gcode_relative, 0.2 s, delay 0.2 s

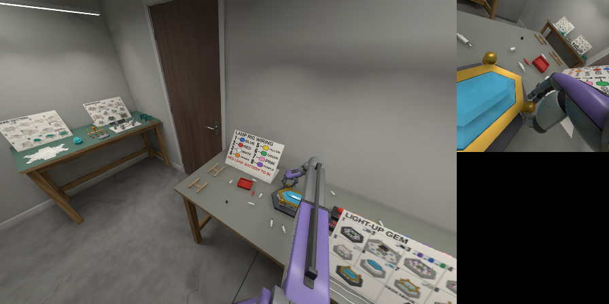R 649 -389 938, 1 0 -100, 45 89 0, 29, tips 15 26 122, 24 70 123, 7 69 123, -8 32 78, -18 32 70. Base. Camera 42 151 1703, 80 -17 -57, -21 -98 0

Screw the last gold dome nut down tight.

G91 G1 X0.0 Y-0.1 Z0.0 A0.0 B0.0 C-0.3 S16.9
M100 (thumb) 0.0 -1.3 0.1
M100 (index) 0.0 -1.0 0.2
M100 (middle) 0.0 -2.9 0.0
